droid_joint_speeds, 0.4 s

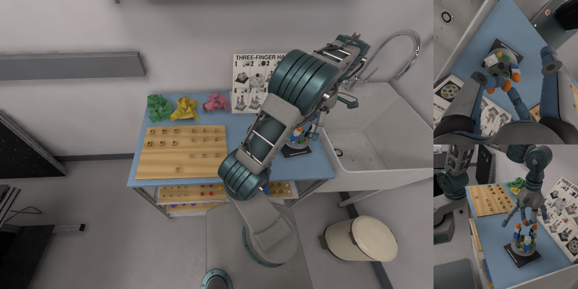R joints -28 76 18 89 -1 73 -137, 473 -222 207, 0 1 -100, 2 100 1, 14, tips 0 -16 156, 98 0 156, 0 17 156, -98 0 156. Torso joints 591. Base. Head -2 57. Camera 11 160 731, 55 -2 -83, -3 -100 0

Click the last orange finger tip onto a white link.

[0.21, -0.05, 0.22, -0.21, 0.04, -0.02, -0.10, 1.00, 0.000, 0.000, 0.000, 0.000, 0.000, 0.000, 0.000, 0.000, 0.000, 0.000, 0.000, 0.000, 0.001, 0.000, 0.000, 0.000, 0.00, 0.00]
